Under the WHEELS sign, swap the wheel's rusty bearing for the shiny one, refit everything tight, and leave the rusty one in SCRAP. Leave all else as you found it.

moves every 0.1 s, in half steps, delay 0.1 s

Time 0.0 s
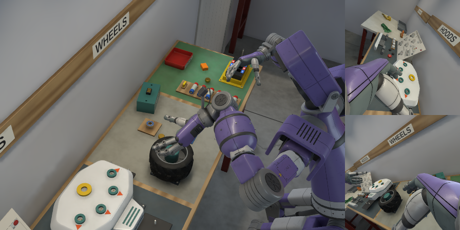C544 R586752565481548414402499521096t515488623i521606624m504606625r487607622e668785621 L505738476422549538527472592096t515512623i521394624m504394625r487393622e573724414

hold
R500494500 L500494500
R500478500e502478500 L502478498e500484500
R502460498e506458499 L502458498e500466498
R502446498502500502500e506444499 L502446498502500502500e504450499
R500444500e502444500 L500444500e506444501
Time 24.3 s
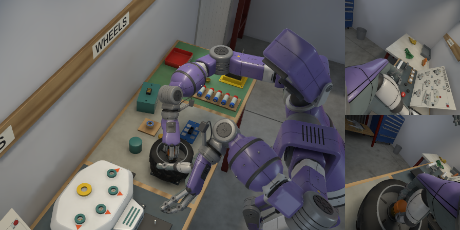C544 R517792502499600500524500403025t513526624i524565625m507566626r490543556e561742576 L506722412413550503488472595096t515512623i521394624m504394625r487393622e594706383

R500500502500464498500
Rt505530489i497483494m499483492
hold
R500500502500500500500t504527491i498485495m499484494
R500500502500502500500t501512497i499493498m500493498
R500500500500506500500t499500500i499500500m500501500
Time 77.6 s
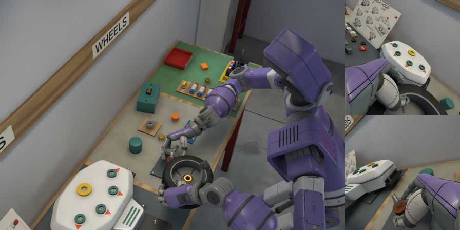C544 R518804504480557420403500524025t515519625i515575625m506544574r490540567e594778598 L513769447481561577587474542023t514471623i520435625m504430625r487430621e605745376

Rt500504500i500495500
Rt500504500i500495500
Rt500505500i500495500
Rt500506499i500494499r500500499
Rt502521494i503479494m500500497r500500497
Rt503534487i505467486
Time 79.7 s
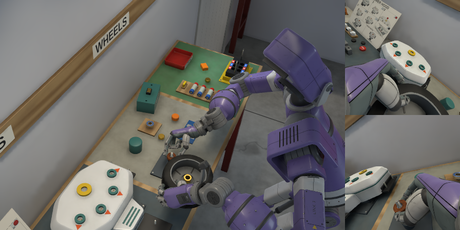C544 R518797503467558425409500541015t515526624i515568625m507545563r490543556e593781594 L513769447481561577587474542023t515471623i520435625m504431625r486431621e605745376

R500448500e479476507
R500454502e483480504
R495458509500502500500e487478506
R482464544502510498500e495472520
R465470578504518497500e506466533
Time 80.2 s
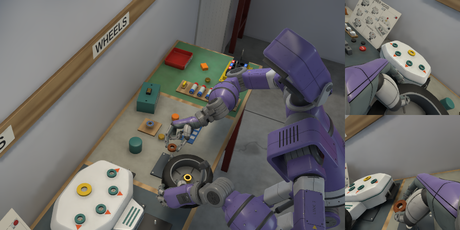C544 R517785505466558426409500542015t515526624i515568625m507545563r490543556e589775596 L513769447481561577587474542023t515471623i520435625m504431625r486431621e605745376

R453480611507524495500e517462543
R448490622507526495500e521464541
R447496630507528495500e523468539
R448496632507530495500e522468535
R454496633507530495500e522470531
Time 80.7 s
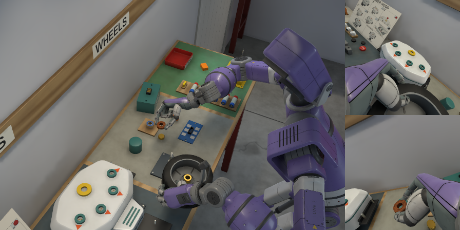C544 R504781535454563438420501561015t515526624i515568625m507545563r490543556e595766607 L513769447481561577587474542023t515471623i520435625m504431625r486431621e605745376

R462498634507528495500e524472529
R472498637507528495500e526472530
R480496639507528495500e529472528
R487496642507528493500e531472526
R493496642507528493500e531474524
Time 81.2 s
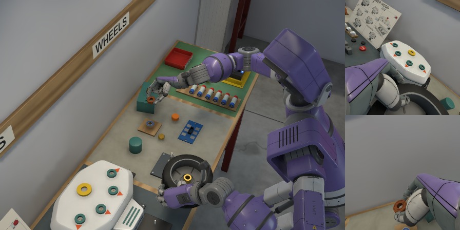C544 R495781570444569454438501578015t515526624i515568625m507545563r490543556e601759614 L513769447481561577587474542023t515471623i520435625m504431625r486431621e605745376

R502500641505528493500e531476522
R508500636505526493500e530478520
R514498639505526493500e532476520
R520500636505524493500e528480516
R527502633503524492500e530482514
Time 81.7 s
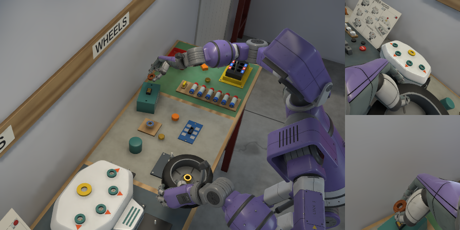C544 R496781606440574471457501590015t515526624i515568625m507545563r490543556e609753619 L513769447481561577587474542023t515471623i520435625m504431625r486431621e605745376

R533502629503524492500e528480514
R541504631503526492500e530480514
R548502627503524490500e529480512
R553502622503524490500e529482510
R557504620503522490500e525482509
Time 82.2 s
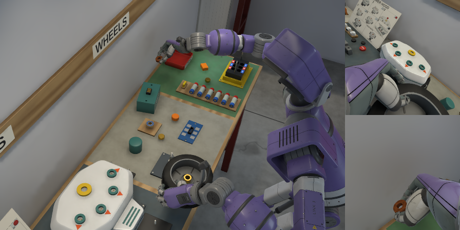C544 R506782640441579485477501597015t515526624i515568625m507545563r490543556e617748622 L513769447481561577587474542023t515471623i520435625m504431625r486431621e605745376

R559506617503522490500
R559504617501522490500
R558508614501522490500
R556516610501522492500
R541542584503516494500
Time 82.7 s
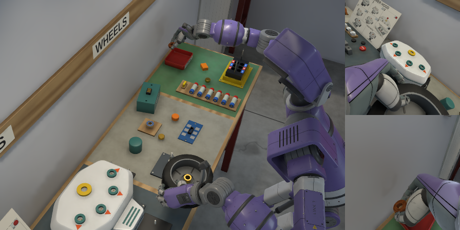C544 R521784670446584497496501600015t515526624i515568625m507545563r490543556e620746623 L513769447481561577587474542023t515471623i520435625m504431625r486431621e605745376

R529566556503512494500
R513568526
R505550509 Lt513451470r501509497
R502526500
hold
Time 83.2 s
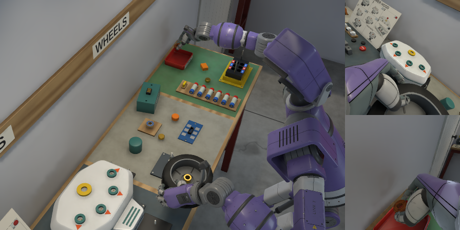C544 R526797681449586502503500600015t515526624i515568625m507545563r490543556e618750622 L513769447481561577587474542023t515471623i520435625m504431625r487431621e605745376

hold
R500500500
R500502500
R499514496
R497528492
R497544492
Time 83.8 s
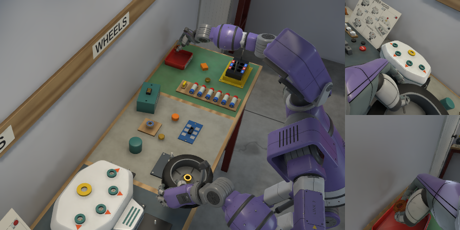C544 R526800680449586502503500600015t515526624i515568625m507545563r490543556e618751622 L513769447481561577587474542023t515471623i520435625m504431625r487431621e605745376

R499554494e493514495
R501556496e491514495
R500548500500500502500
R502536500
R502522500
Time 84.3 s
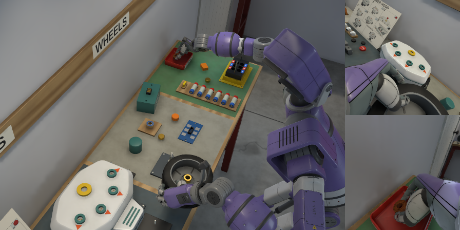C544 R526812679449586502503500600015t515526624i515568625m507545563r490543556e616755620 L513769447481561577587474542023t515471623i520435625m504431625r487431621e604745376

R500508500
R500504500
hold
hold
Rt501520494i503479493
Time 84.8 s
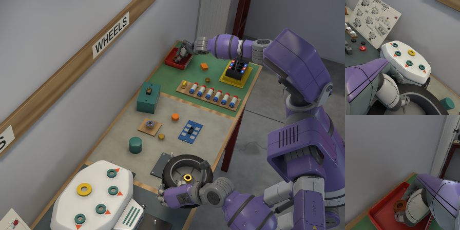C544 R526814679448586502503500600015t515526624i515568625m507545563r490543556e616756620 L513769447481561577587474542023t515471623i520436625m504431625r487431621e604745376

Rt499500500i500499500
Rt500499500i500501500
Rt500499500i500501500
Rt500499500i500501500
Rt500498500i500502500
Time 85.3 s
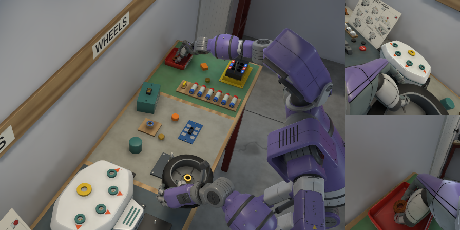C544 R526814679448586502503500600019t515524624i514570625m507545563r490543556e616756620 L513769447481561577587474542023t515471623i520436625m504431625r487431621e604745376

Rt500491500i501508500m500499504r500499504
Rt500487500i501512500m500498507r500498506
Rt500488499i501512499m500498507r500498507
Ri500503500m500500506r500499505
R502492500t499496500i500497500m500501504r500500504
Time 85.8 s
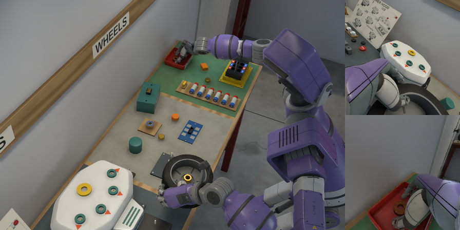C544 R526814679448586502503500600036t515511624i515583625m507542570r490541563e615756620 L513769447481561577587474542023t515471623i520435625m504431625r487431621e604745376

R502474500t500502500m500501503r500500502
R500448500t500505501
R498424500
R497408490
R492402471500500502500r500500501
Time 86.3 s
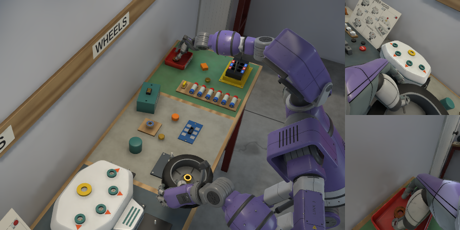C544 R525803678448586502503500600032t515514624i515579625m507544574r490540565e619750622 L513769447481561577587474542023t515471623i520436625m504431625r487431621e604745376

R482418439499498506500
R470440405499496508500
R461466380499496510500e502490502
R457480367499496510500e488498498
R459488364500496512500e481512493 Lt512451470r502509497
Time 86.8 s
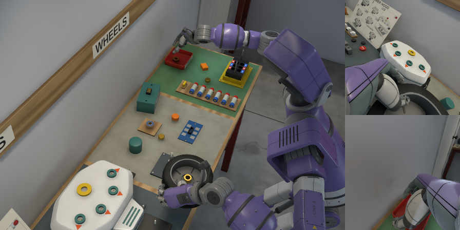C544 R519786657443582501501500600032t515515625i515579625m507544574r490540566e621747623 L513769447481561577587474542023t515471623i520435625m504431625r487431621e604745376

R460492362498494512500e473524490
R466494362498494512500e465526487
R472498361499496510500e460528485
R480502364499496510500e460530481
R488510363499494510500e459534476
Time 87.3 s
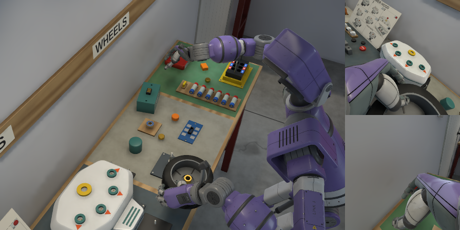C544 R510784622435576498498500600032t515515625i515579625m507544574r490540566e612753620 L513769447481561577587474542023t514471623i520436625m504431625r488431621e604745376

R496516362499494510500e457538472
R504520363500496512500e456542468
R510524366499496510500
R515526369499496510500
R517528371499494510500e456552452
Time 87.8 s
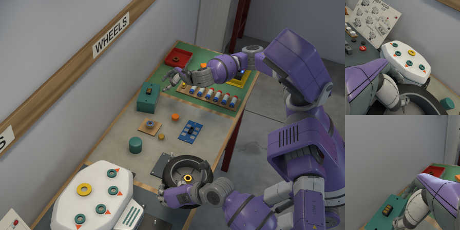C544 R510788587429570495494500600032t515515625i515579625m507544574r490540566e601765611 L513769447481561577587474542023t514471623i520436625m504431625r488431621e605745376

R519532371499494510500e455550444
R506538390499496508500e457548442
R487554418499498506500e465544443
R472560452e478534455
R470546480e488518472
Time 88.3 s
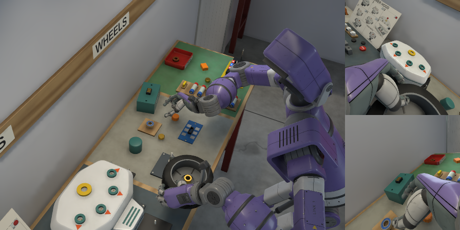C544 R510799560424565493491500600032t515515625i515579625m507544574r490540566e592776597 L513769447481561577587474542023t514471623i520436625m504431625r488431621e605745376

R480530495
R492516501
hold
hold
R500500500
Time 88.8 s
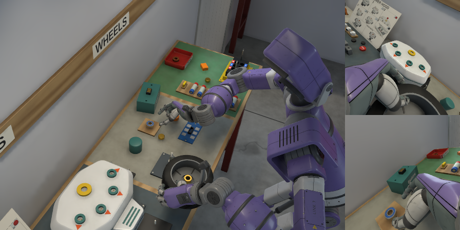C544 R507804559424565493491500600032t515515625i515579625m507544574r490540566e591777595 L513769447481561577587474542023t514471623i520436625m504431625r488431621e605745376

hold
R496504499
R488508498
R480516497500498502500
R472522496
R470524498
R470524498 Lt514451470r500509497
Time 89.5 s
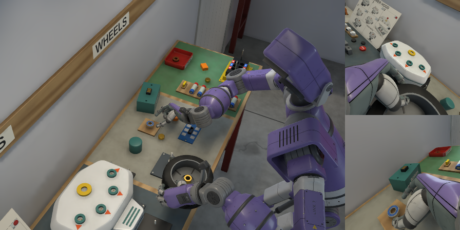C544 R502808558424564492490500599032t515515625i515579625m507544574r490540566e589779592 L513769447481561577587474542023t514471623i520436625m504431625r488431621e605745376

R474520497
R480518497
R486512498
hold
hold
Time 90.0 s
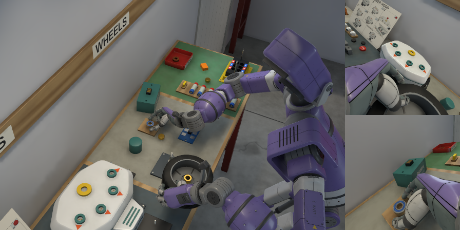C544 R496813557424564492490500599032t515515625i515579625m507544574r490540566e587780589 L513769447481561577587474542023t514471623i520436625m504431625r487431620e605745376

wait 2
Rt500503500i500497500
R500500500t500505500i500495500
hold
Rt500504500i500495500
Rt500504500i500495500
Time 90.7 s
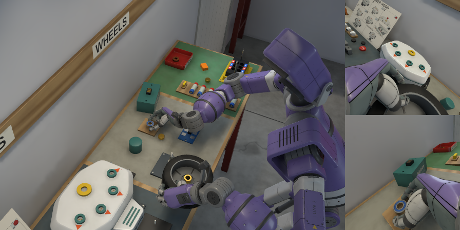C544 R496813557424564492490500599026t515518625i515575625m507544574r490540566e587780589 L513769447481561577587474542023t514471623i520436625m504431625r487431620e605745376

Rt500504500i500495500
Rt500505500i500495500
Rt500505500i500495500
Rt500503499i500497499
Rt500508498i501493498m500500498r500500498
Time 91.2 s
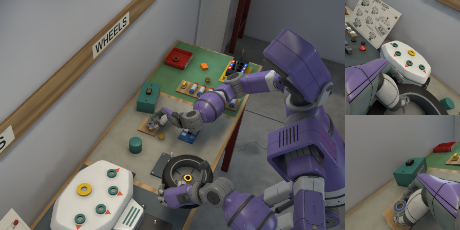C544 R496813557424564492490500599019t515523625i515570625m507544574r490540566e587780589 L513769447481561577587474542023t514471623i520436625m504431625r487431620e605745376

Rt500513497i501488497m500500497r500500497
Rt501513497m500500497r500500497
Rt501513497i501487497m500500497r500500497
Rm500500497r500500497
R500498500i502487497m500500497r500500497
R500486500m500500497r500500497e493490505
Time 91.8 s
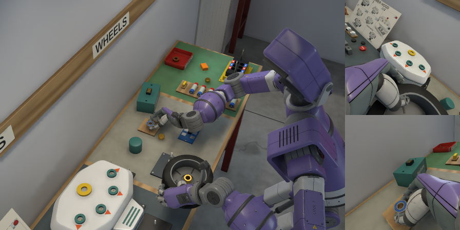C544 R496813557424564492490500599017t515524624i515569625m507544569r490541561e587780589 L513769447481561577587474542023t514471623i520436625m504431625r487431620e605745376

R502470500e491484507
R502442502m500500497r500501497e489478511
R502418500e484472512
R503400496502498500500e480466512
R506396485502492500500m500501498r500501499e480462512
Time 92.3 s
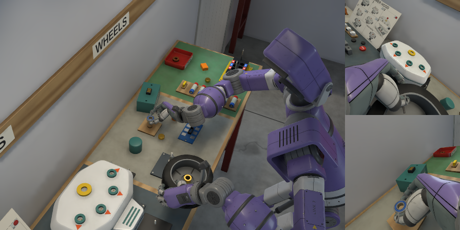C544 R497799557424564492490500599017t515524624i515569625m507544564r490542557e584774592 L513769447481561577587474542023t514471623i520436625m504431625r487431620e605745376

R516412458500476500500e488468513
R529436429500462500500e496478514
R539466406500448500500e504490513
R542488395500442500500e507498511
R543502391500440498500e507502507
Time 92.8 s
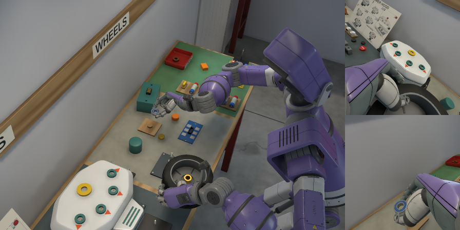C544 R503783541429564470461499592017t515524624i515569625m507545563r490542556e583769595 L513769447481561577587474542023t514471623i520436625m504431625r487431620e605745376

R543502391500440500500e504500503
R541502390498440500500
R540506394498440500500
R535514404498448500500e495502495
R528522425500458500500
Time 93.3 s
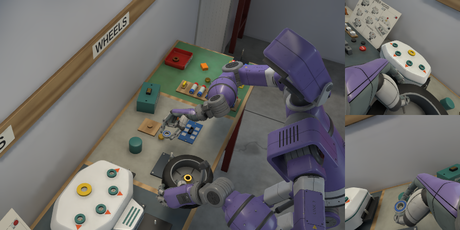C544 R515784512454565439420500560017t515524624i515569625m507545563r490542556e583770594 L513769447481561577587474542023t514471623i520436625m504431625r487431620e605745376

R516528456500476500500
R507530481500488500500
R503522496
hold
hold
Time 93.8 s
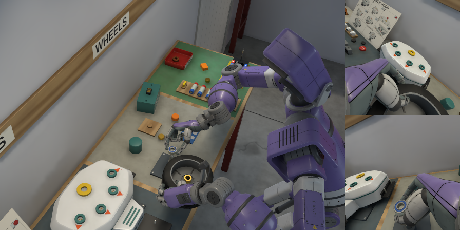C544 R518790503464565433412499547017t515524624i515569625m507545563r490542556e584772593 L513769447481561577587474542023t514471623i520436625m504431625r487431620e604745376

hold
R500502500
R498506500
R498508500
R498510500
R500510500
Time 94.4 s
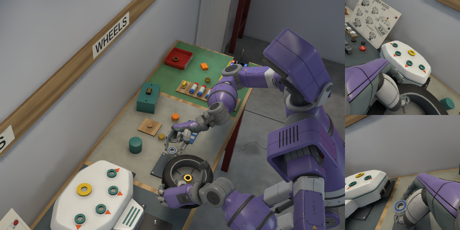C544 R517791503464565433412500547017t515524624i515569625m507545563r490542556e584772593 L513769447481561577587474542023t514471623i520436625m504431625r487431620e605745376

R502512500
R502512500
R500512500
R500512500
R500512500
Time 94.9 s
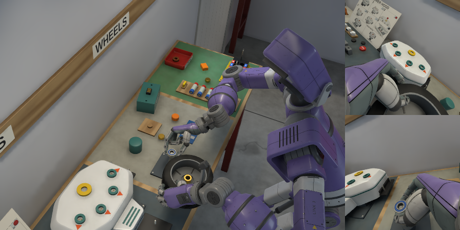C544 R517794503464565433412500547017t515524624i515569625m507545563r490542556e585774593 L513769447481561577587474542023t514471623i520436625m504431625r487431620e605745376

R502512500
R502510500
R500510500e500498500
R500512500
R500510500
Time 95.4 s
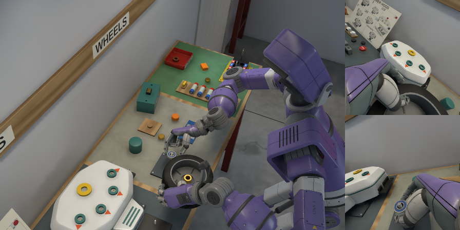C544 R517797503464565433412500547018t515524624i515569625m507545563r490542556e586775593 L513769447481561577587474542023t514471623i520436625m504431625r487431620e605745376

R500512502
R500512500 Lt514451470i499532484m501520491r500508498
R500512500
R500512500
R498512500
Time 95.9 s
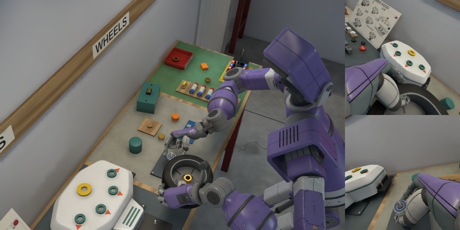C544 R517800503464565433412500547018t515524624i515568625m507545563r490542556e587777592 L513769447481561577587474542023t515471623i522436625m504431625r487431621e605745376

R498512500
R498512500
R498512500
R500512500
R500510500
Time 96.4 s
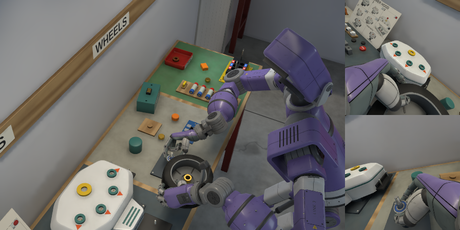C544 R517803503464565433412500547018t515523624i515568625m507545563r490542556e588778592 L513769447481561577587474542023t515471623i523436625m505431625r487431621e605745376

hold
Rt501510498i501493498r500501499
Rt501511498i501492498
Rt501513498i501490498
Rt500506499i500495499
Rt499500500i500499500r500499501
Rt500499500i500501500
Rt500499500i500502500
Rt500498500i500502500
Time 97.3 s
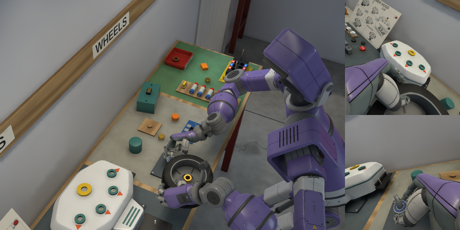C544 R517804503464565433412500547021t515521625i515570625m507545563r490542556e588778592 L513769447481561577587474542023t515471623i523436625m505431625r487431621e605745376

Rt500497500i500503500
Rt500492500i500508500m500499504r500499503
Rt500494500i500508500m500498507r500499505
Rm500498507r500498506
Rm500500506r500499506
Ri500501500m499501504
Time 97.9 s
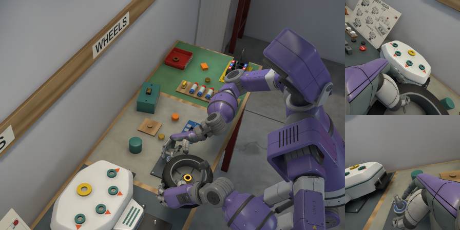C544 R517804503464565433412500547031t515514625i515579625m507542570r490540562e588778592 L513769447481561577587474542023t515471623i523436625m505431625r487431621e605745376

Rm499501503r500500503
R503494504
R506482513m500500501
R513468526e505476527
R519454537e511466540
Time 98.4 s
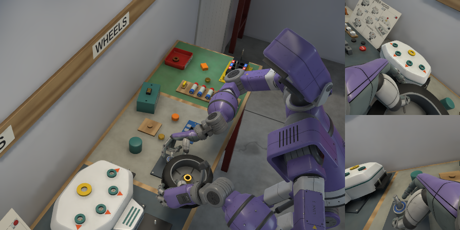C544 R518802504464565433412500547033t515514625i515579625m506543574r490540566e589776594 L513769447481561577587474542023t515471623i523436625m505431625r487431621e605745376

R528442548e520458551
R533430559e527452558
R535424571502496500500e539436570 L499498504
R531426583508490499500 L498496514m500521490r501509498
R522438592518478500500 L494496533501500496500
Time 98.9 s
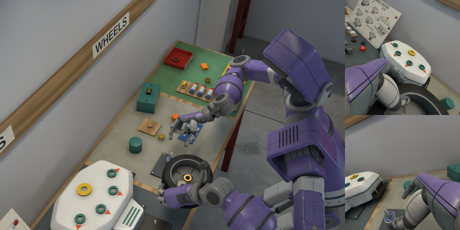C544 R525786519464565433411499546033t515514625i515579625m506543574r490540566e597762610 L513769448481561577587474542023t515471623i523436625m505431625r487431621e604744376

R510458594530466500500 L489498555
R498476591536458501500 L482498574499498496500
R490488588538454503500 L478498588499498496500
R489494581538454503500 L478500594497500494500
R490496577540454503500 L479500596e395416559
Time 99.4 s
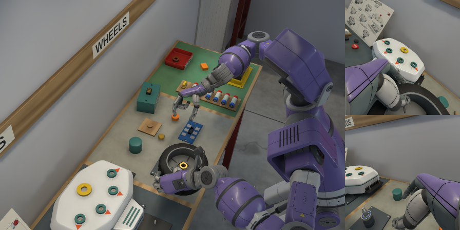C544 R527779542483582445402489514033t515514625i515579625m506543574r490540566e611743622 L508770464481562576587475543023t516471623i523436625m504431625r487431621e584724381

R492496578540454503500 L479498598499500496500e398432571
R492498576540454503500 L479500596499498496500e405444580
R492498576540454501500 L478502588499498496500i497533483m501520491r501509497
R492498574540454501500 L481510580
R493498572538454503500 L488522557501500494500
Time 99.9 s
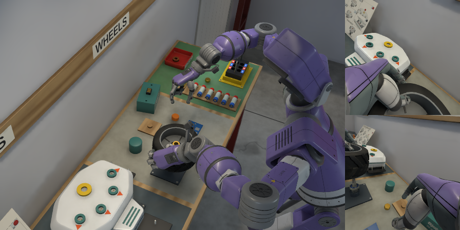C544 R525778563498596473405490471033t515514625i515579625m506543574r490540566e612737623 L503771488482565574586475544023t516471623i522436625m504431625r487432621e560711401

R493500566536458503500 L495536526
R495498554532464502500 L499542504
R497498538524474501500 L501546496
R499500522514484500500 L502542498
L502534498
